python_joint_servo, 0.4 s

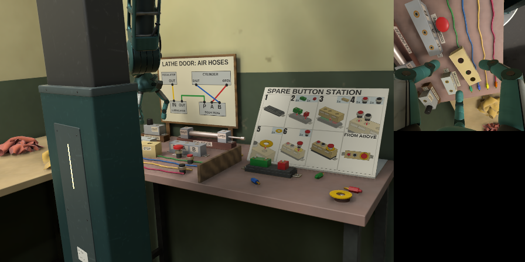R joints -69 15 85 -42 -107 -86, 284 320 142, 2 0 -100, -81 59 -2, 87, tips 0 -52 153, 45 26 152, -45 26 152. Torso joints 789. Base. Camera -522 -747 366, 68 70 -21, 71 -71 -6
arm.servo_j([-1.196, 0.268, 1.490, -0.729, -1.869, -1.494])
arm.gripper.move(0.087)
arm.move_thumb(0.000, -0.052, 0.153)
arm.move_index(0.045, 0.026, 0.152)
arm.move_middle(-0.045, 0.026, 0.152)
torso.move(0.789)
base.move(0.000, 0.000, 0.000)

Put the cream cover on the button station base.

arm.servo_j([-1.240, 0.408, 1.032, -0.669, -1.639, -1.279])
arm.move_index(0.044, 0.026, 0.152)
